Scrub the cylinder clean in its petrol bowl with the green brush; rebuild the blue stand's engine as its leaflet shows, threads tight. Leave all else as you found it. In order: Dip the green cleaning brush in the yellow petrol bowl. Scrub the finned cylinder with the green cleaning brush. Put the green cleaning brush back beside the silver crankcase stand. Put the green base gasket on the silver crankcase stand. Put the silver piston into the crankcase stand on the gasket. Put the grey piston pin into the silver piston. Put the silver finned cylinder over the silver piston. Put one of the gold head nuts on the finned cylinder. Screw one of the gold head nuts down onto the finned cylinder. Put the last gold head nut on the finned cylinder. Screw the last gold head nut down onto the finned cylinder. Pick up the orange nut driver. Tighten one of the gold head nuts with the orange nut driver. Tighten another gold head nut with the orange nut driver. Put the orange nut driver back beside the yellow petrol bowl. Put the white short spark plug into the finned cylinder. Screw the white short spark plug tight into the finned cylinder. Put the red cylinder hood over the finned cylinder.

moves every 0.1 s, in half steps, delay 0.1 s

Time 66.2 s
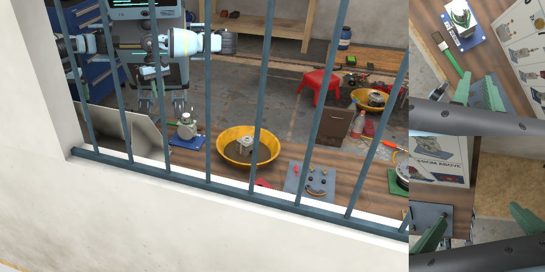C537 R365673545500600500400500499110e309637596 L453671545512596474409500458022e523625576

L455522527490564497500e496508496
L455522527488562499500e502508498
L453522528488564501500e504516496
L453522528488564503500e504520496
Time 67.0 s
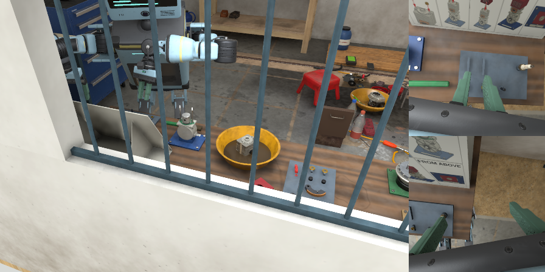C537 R365673545500600500400500499110e309637596 L431682559475589463418501558022e523634573

L454522534493564509500
L454522536493564509500e510532497
L452524536493564511500
L456524535495562511500
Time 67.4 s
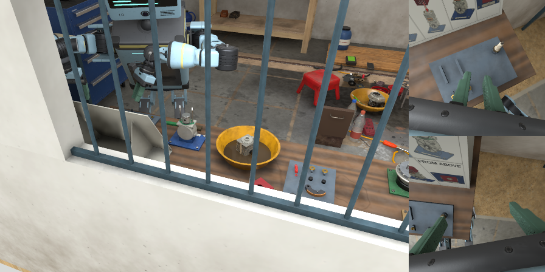C537 R365673545500600500400500499110e309637596 L420687567453585476455500589022e524642572

L463530531497552508500
L475532523499538506500
L487522512500520504500
L496508504500506502500
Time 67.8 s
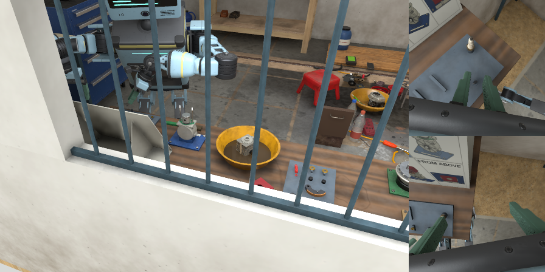C537 R365673545500600500400500499110e309637596 L415692572444582490482500598022e523648571

hold
hold
L500520500
L498540500
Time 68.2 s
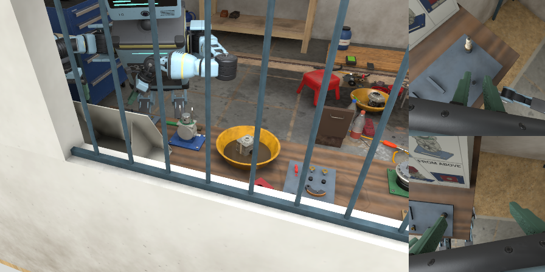C537 R365673545500600500400500499110e309637596 L414693572443582490483500599022e523649571

L498542500
L500534498
L500528500
L500524500
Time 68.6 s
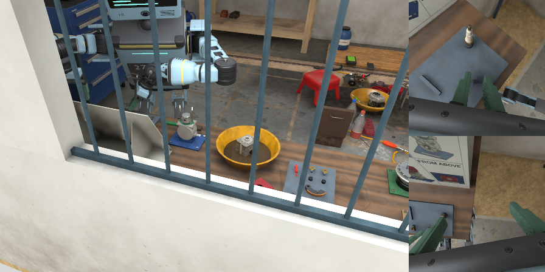C537 R365673545500600500400500499110e309637596 L414702572443582490483500599022e523655571

L500514500
hold
hold
L500500500500500500478
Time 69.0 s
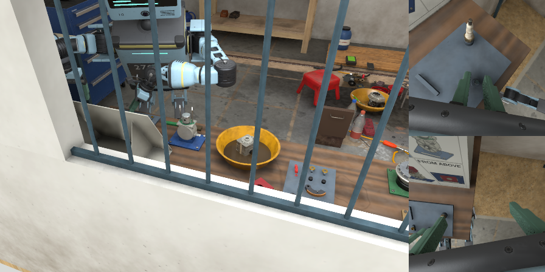C537 R365673545500600500400500499110e309637596 L414704572443582490483500599022e523657571

hold
hold
hold
hold
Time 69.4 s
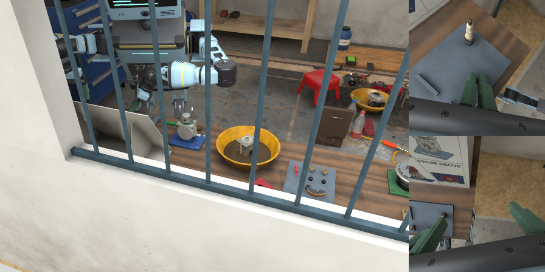C537 R365673545500600500400500499110e309637596 L414704572443582490483500599006e523657571

hold
L504482498502492498500
L509466495501484494500
L521466491503466488500
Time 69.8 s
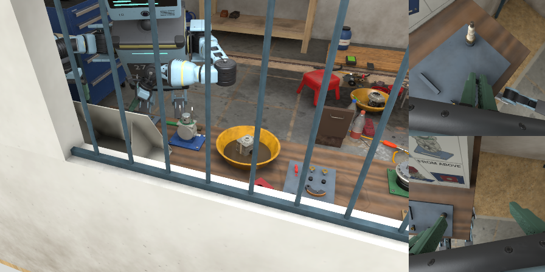C537 R365673545500600500400500499110e309637596 L415701571446583487477500597006e523654571

L531474486506450481500e481452494
Re500498502 L536476484510442479500e475446497
L539476485514438480500
L539476487516436482500
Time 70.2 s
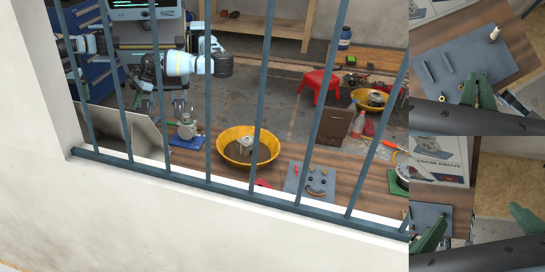C537 R365673545500600500400500499110e309636596 L423695568466591475439499580006e518644570

L539478489516438482500
L537478490518440486500
L537480492521438487500
L539482491521438489500e498476504
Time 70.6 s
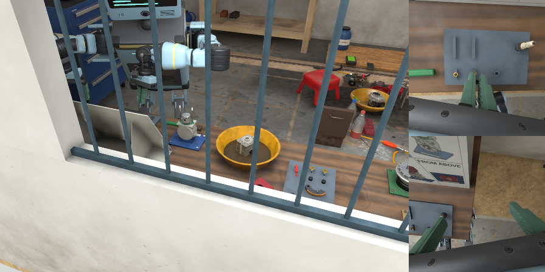C537 R365673545500600500400500499110e309637596 L430691566486596477412499548006e515639570

Re500498500 L539484491521440491500e505482505
L538486494524440495500e515492504
L538490494524438499500e517500504
L537494492524438501500e525506505
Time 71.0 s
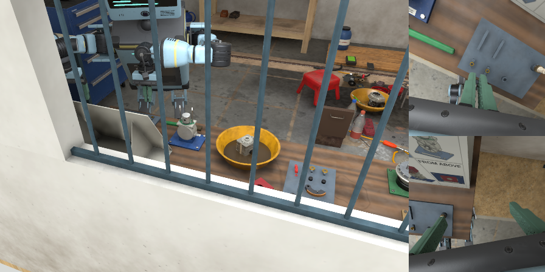C537 R365673545500600500400500499110e309636596 L439687565499600490400499503006e516635571

L537494492523440503500e535508508
L537498492523440505500e544510511
L535498490521440510500e546514513
L535500490522438512500e550516516
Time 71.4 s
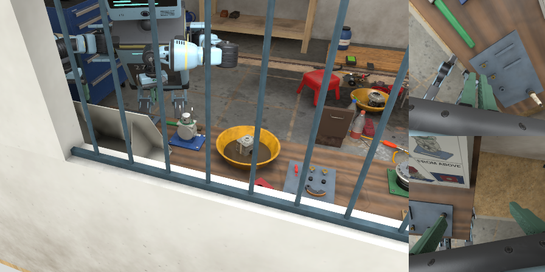C537 R365673545500600500400500499110e309636596 L448686563495599509412500452006e527638574

L535500490520438514500e557516521
L533500488518440516500e564516527
L531498486514440516500
L532498484512438519500
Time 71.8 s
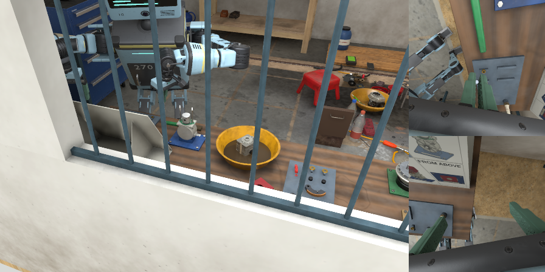C537 R365673545500600500400500499110e309636596 L455686560477596515444500417006e540641580

L532498484511440521500
L534498482509440523500
L534498480505438524500e565512553
L534498480503438524500
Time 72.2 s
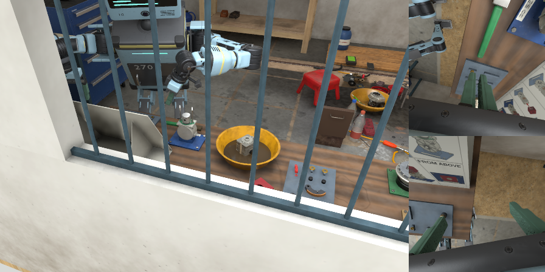C537 R365673545500600500400500499110e309636596 L461686557458591508482500402006e551645587

L532496480501440524500
L534498478497440523500
L537496473495438523500
L539496475492440521500
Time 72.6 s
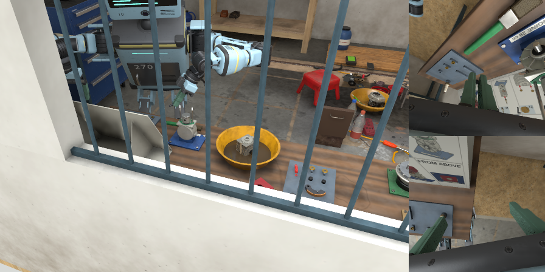C537 R365673545500600500400500499110e309636596 L469685552445582484528500404006e564648600

L541496475488438522500e535502558
L541496475486438520500
L541494475486438518500
L545498475484438516500
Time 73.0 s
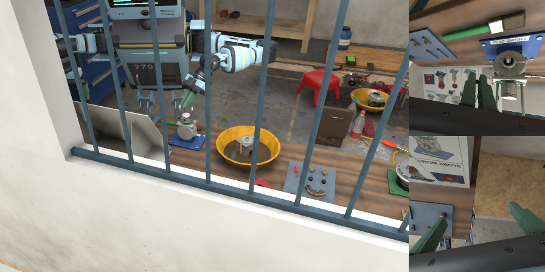C537 R365673545500600500400500499110e309636596 L478684547449571451569500427006e572649613

L545496473482440514500
L535502470483450510500
L520508467487464506500
L507508477492480503500
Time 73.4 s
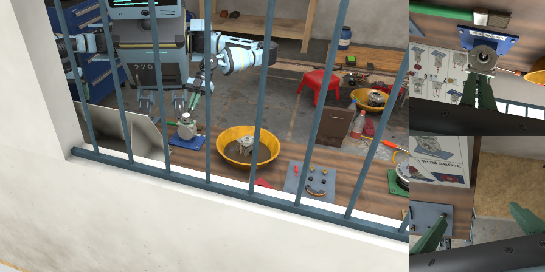C537 R365673545500600500400500499110e309636596 L486685541468559426592500460006e574653617

L503502492
hold
hold
L494500487500502500500
